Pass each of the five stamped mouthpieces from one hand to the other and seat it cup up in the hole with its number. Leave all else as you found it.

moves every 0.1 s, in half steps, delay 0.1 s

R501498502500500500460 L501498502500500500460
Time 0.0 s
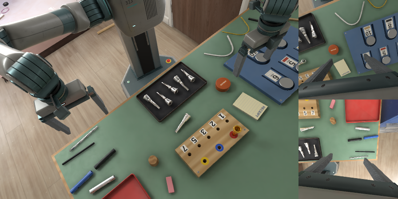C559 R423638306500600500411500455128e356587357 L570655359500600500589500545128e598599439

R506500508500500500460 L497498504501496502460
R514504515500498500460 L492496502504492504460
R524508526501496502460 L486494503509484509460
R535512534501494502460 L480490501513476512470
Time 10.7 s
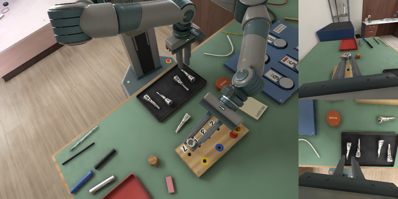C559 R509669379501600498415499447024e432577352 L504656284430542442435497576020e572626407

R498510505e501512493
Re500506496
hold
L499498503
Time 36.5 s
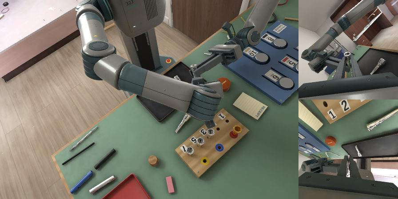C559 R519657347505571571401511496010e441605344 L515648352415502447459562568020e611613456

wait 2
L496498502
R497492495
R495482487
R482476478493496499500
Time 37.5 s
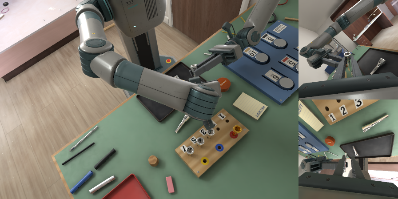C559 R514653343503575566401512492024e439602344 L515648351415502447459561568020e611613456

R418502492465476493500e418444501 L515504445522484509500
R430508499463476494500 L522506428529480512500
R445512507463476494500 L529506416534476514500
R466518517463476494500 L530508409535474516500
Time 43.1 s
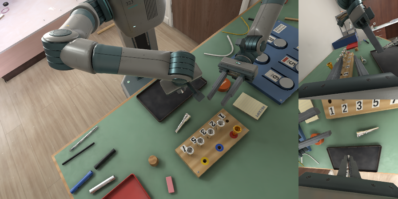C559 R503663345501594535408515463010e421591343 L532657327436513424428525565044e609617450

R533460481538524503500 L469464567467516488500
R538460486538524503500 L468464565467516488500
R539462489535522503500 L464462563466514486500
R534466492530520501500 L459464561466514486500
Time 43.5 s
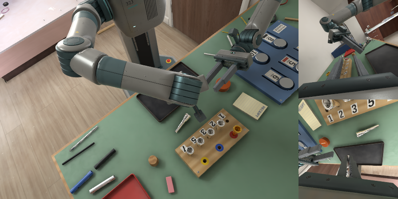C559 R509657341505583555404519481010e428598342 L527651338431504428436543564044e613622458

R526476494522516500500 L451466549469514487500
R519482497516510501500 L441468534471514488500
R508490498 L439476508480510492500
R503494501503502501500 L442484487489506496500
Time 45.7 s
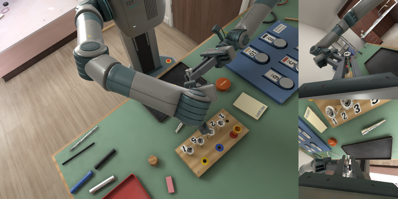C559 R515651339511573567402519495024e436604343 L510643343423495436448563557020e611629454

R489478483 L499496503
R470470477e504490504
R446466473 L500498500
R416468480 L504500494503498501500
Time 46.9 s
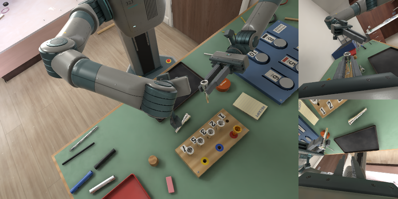C559 R496642341511574567402519495024e416595341 L524647330433506426433537564020e610622451

L559520439540478518500
L559520439540480518500
L557524440540480518500
L554526446537482515500
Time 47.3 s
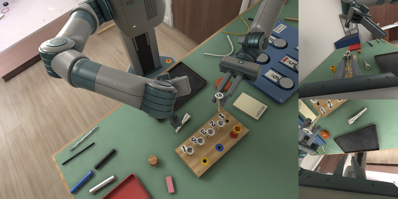C559 R496642342511573567402519495024e416595341 L534651319441517421422514561020e606611447

L546530454530482512500
L532532470520488508500
L517532485511492504500
L507522496
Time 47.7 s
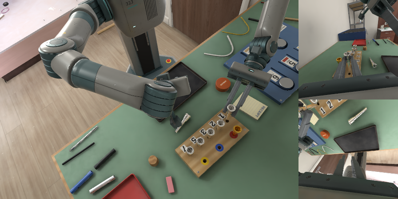C559 R496642341511573567402519495024e416595341 L541657311446526420417498556020e599601440

hold
hold
hold
hold
hold
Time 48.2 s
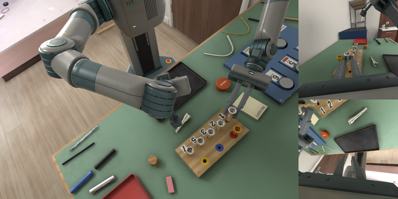C559 R496642341511573567402519495024e416595341 L542659311447527420416498555020e599602439

hold
hold
L497496504
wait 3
L499502503
L499508503501500502500
L499514503
L499516503
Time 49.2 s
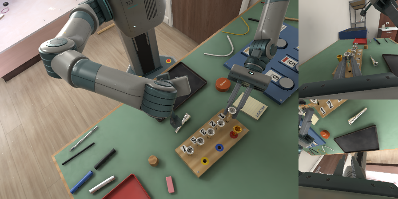C559 R496642341511573567402519495024e416595341 L542660311447527420416497555020e599603439

L499520503
L499522503
L499526503
L498524501
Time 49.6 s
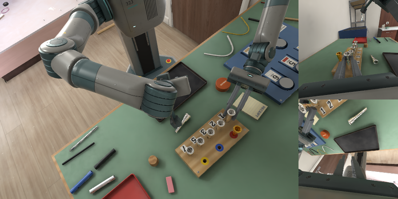C559 R496642341511573567402519495024e416595341 L542664311447527420416497555020e599605438

L498520501
L498514501
L499506503
hold
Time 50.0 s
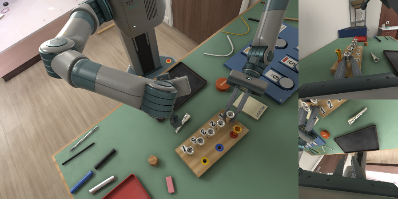C559 R496642341511573567402519495024e416595341 L542668311447527420416497555020e600609438

hold
hold
L499498503500500500515
hold
hold
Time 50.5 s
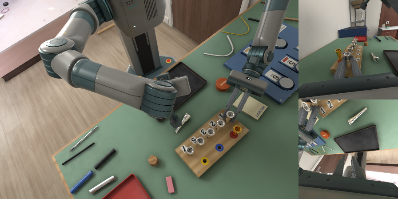C559 R496642341511573567402519495024e416595341 L542668311447527420416497555032e600609438

hold
R499498503500500500536 L501496506
L505494515
L517488529
L526480543
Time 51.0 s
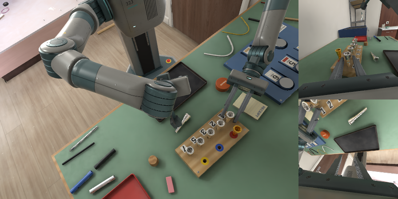C559 R496642341511573567402519495061e416595341 L543668312447527420416497555035e601609438

L533464553500500500525e520468548
L535446556e522462558
L531434554e517456556
L525436546e508450547
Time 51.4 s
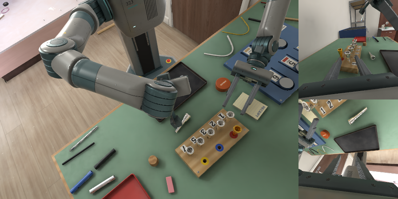C559 R496642342511573567402519495060e416595341 L548663320447527420416497554060e605605447

L520446535e499452534
L514458524e497466521
L508472516e497480513
hold
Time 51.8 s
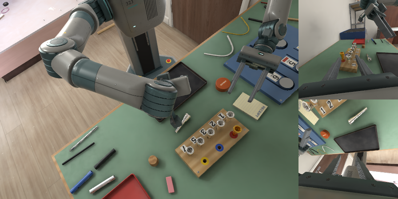C559 R496642342511573567402519495060e416595341 L552653326447527420416497554060e606597455

hold
hold
hold
hold
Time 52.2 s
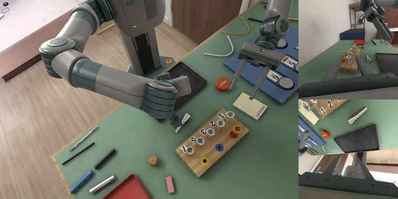C559 R496642342511573567402519495060e416595341 L553651327447527420416497555060e606596457

hold
hold
hold
hold
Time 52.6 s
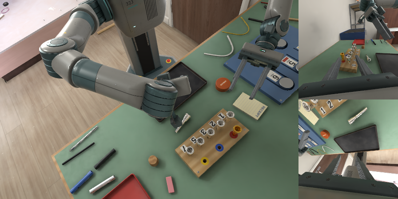C559 R496642342511573567402519495060e416595341 L553651327447527420416497555060e606596457

hold
hold
hold
hold
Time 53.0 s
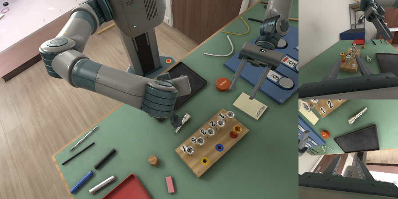C559 R496642342511573567402519495060e416595341 L553651327447527420416497555060e606596457

done
